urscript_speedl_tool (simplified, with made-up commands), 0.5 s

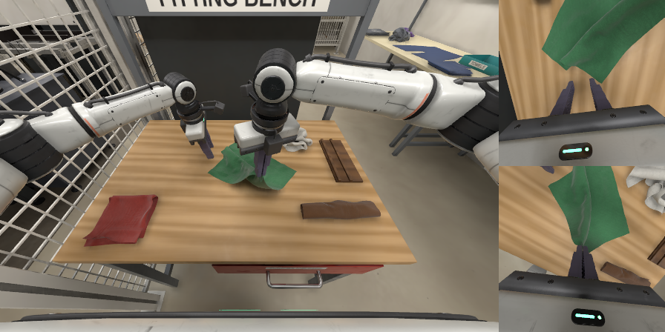R 31 359 297, -3 99 10, 94 0 35, 2. L -150 435 461, 8 98 18, 14 17 -98, 39. Base. Head 0 49. Camera 1372, 0 75 66, 100 0 0

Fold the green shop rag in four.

right: speedl(in_tool([0.000, 0.000, 0.000, 0.00, 0.00, 0.00]), a=5)
right: rq_move(250)
left: speedl(in_tool([0.001, 0.007, 0.005, -0.02, -0.04, 0.11]), a=5)
left: rq_move(177)
set_base([0.000, 0.000, 0.000])
set_head([0.00, 0.00])
